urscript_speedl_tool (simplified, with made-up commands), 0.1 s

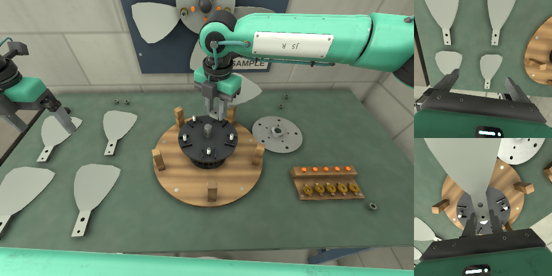R 26 368 404, 1 100 -1, 82 -1 -57, 30. L -380 327 307, 0 100 0, 100 0 -5, 110. Base. Head 3 50. Camera 532, 0 77 64, 100 0 0

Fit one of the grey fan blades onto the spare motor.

right: speedl(in_tool([0.002, 0.002, 0.025, 0.00, 0.00, 0.00]), a=5)
right: rq_move(255)
left: speedl(in_tool([0.000, 0.003, -0.001, 0.00, 0.00, 0.00]), a=5)
left: rq_move(0)
set_base([0.000, 0.000, 0.00])
set_head([0.00, 0.00])
